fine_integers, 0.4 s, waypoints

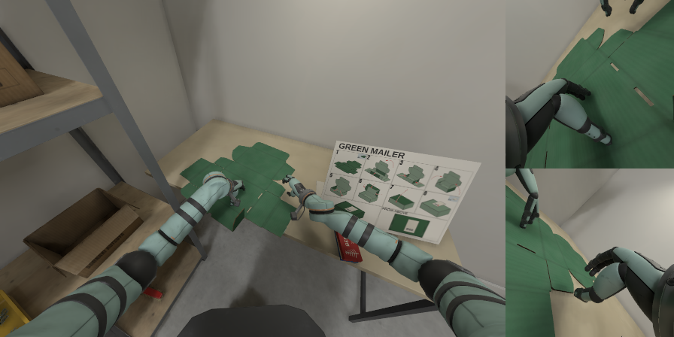R 575 -175 48, 55 17 -82, 78 24 57, 36, tips 13 15 104, 18 64 105, 4 63 106. L 566 36 13, 2 0 -100, -87 49 -2, 80, tips 11 6 105, 18 -86 105, 1 -88 105. Base. Head -3 39. Camera 130 -5 613, 71 -4 -71, -5 -100 0
57532,-17496,4844,16018,21743,6863,3564,1252,1523,10433,1785,6358,10514,380,6336,10559,56589,3634,1328,-15806,26968,-178,7966,1073,562,10453,1816,-8555,10546,86,-8773,10463,0,0,0,-489,6794

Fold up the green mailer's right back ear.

58007,-17870,3980,16195,21538,6812,3611,1232,1544,10419,1783,6376,10516,381,6356,10585,56492,3717,456,-15812,27103,-2,7997,1478,800,10447,1716,-8556,10546,550,-8392,10596,-8,-11,-5,-485,6793
